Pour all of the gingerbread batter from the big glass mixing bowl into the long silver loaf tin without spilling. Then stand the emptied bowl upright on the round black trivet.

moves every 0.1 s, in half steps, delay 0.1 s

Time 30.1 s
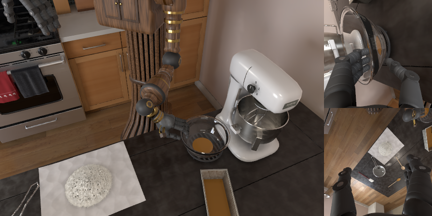C544 R403570408500600500593500462126t500425645i523574647m500574647r477574647e402542488 L519715423573568490432573508037t500528645i523473646m500473647r477474646e508667509

L474432515500512500500i500495500r500495500
L471428516501510498500m500496500
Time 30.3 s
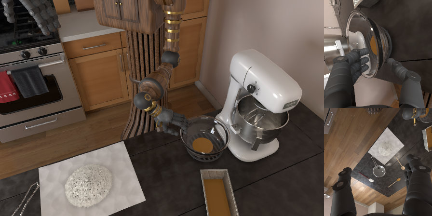C544 R403570408500600500593500462126t500425645i523574647m500574647r477574647e402542488 L516707425572568486433573512046t500532645i523469646m500469647r477469646e507668512

L468426512501506498500
L467432505500498500500
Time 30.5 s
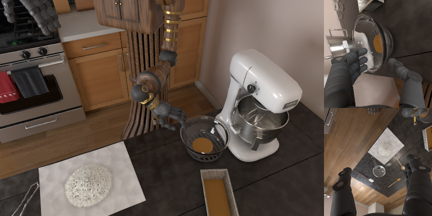C544 R403570408500600500593500462126t500425645i523574647m500574647r477574647e402542488 L513699427571568484433573515050t500535645i523467646m500467647r477467646e504668515

L468442493498492499500
L473454486498490499500
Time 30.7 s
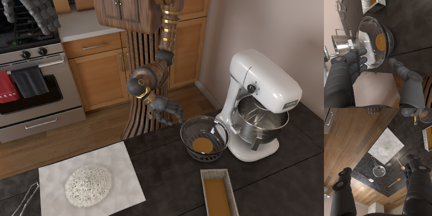C544 R403570408500600500593500462126t500425645i523574647m500574647r477574647e402542488 L510693427571568484433573514051t500535645i523466646m500467647r477466646e500668515

L480468487500490500500
L490482493501492498500
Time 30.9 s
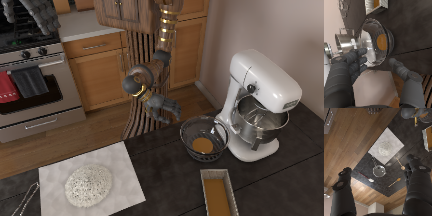C544 R403570408500600500593500462126t500425645i523574647m500574647r477574647e402542488 L506687426572568487433573510051t500535645i523466646m500466647r477466646e496667512

hold
L500498500500500500500
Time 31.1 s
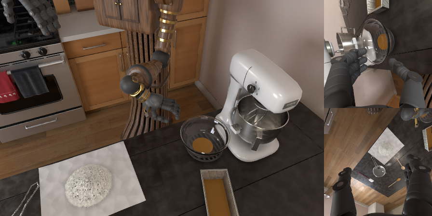C544 R403570408500600500593500462126t500425645i523574647m500574647r477574647e402542488 L506686425573568489433574509051t500535645i523466646m500466647r477466646e494666509

hold
hold
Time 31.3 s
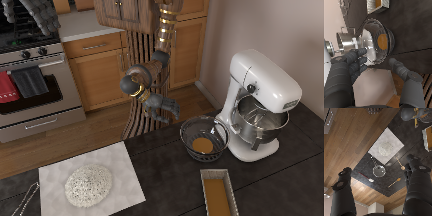C544 R403570408500600500593500462126t500425645i523574647m500574647r477574647e402542488 L506685425573568489433574509052t500535645i523466646m500466647r477466646e494666509

hold
hold
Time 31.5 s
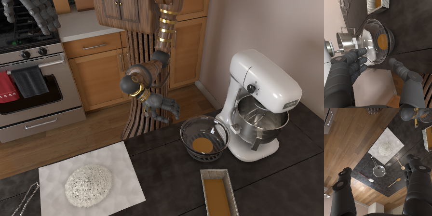C544 R403570408500600500593500462126t500425645i523574647m500574647r477574647e402542488 L506685425573568489433574509052t500535645i523466646m500466647r477466646e494666509

hold
hold
